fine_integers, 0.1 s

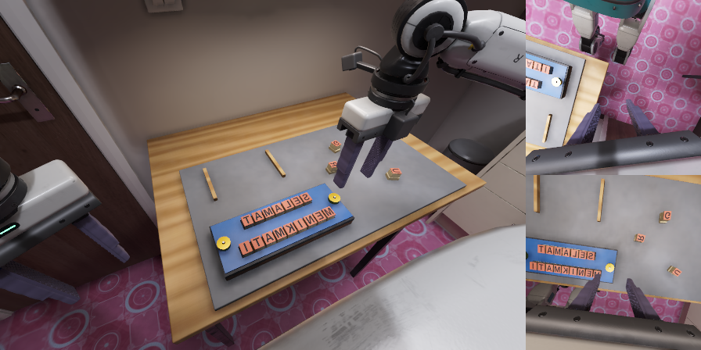R 331 -330 140, 0 0 -100, -2 -100 0, 60. L 339 140 141, 0 0 -100, -44 90 -1, 60. Base. Head -25 47. Camera 142 -34 458, 62 -29 -73, -42 -91 0
33062,-32977,14036,-31386,291,-13,6015,33929,13997,14104,-7088,30572,-86,5990,0,0,0,-4385,8202

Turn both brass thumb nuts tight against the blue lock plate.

33066,-32968,13993,-31402,290,-4,6015,33665,19533,14004,-9876,29856,3,5990,-4,-3,0,-4357,8202
